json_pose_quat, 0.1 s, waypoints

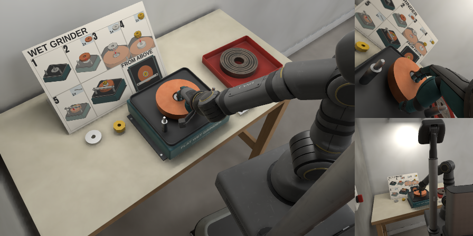R 392 186 119, 18 -2 -98, 98 -4 18, 59, tips 13 4 104, 20 74 105, 4 77 105. Base. Camera -126 464 881, 52 -25 -81, -42 -91 2
{"arm": {"position": [0.392, 0.186, 0.119], "rotation": [0.071, 0.718, 0.690, 0.059], "gripper": 0.059, "thumb": [0.013, 0.004, 0.104], "index": [0.020, 0.074, 0.105], "middle": [0.004, 0.077, 0.105]}, "base": [0.000, 0.000, 0.000]}

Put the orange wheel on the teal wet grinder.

{"arm": {"position": [0.392, 0.186, 0.122], "rotation": [0.070, 0.715, 0.693, 0.057], "gripper": 0.061, "thumb": [0.012, 0.005, 0.104], "middle": [0.007, 0.084, 0.105]}}
